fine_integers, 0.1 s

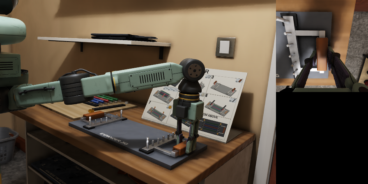R 519 -617 41, 1 -1 -100, -1 -100 1, 29. Base. Camera -178 -998 354, 75 64 -19, 66 -75 5
51934,-61699,4147,31350,-120,113,2912,0,0,0

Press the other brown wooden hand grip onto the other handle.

51865,-61625,3947,31413,-124,207,4131,-1,1,0
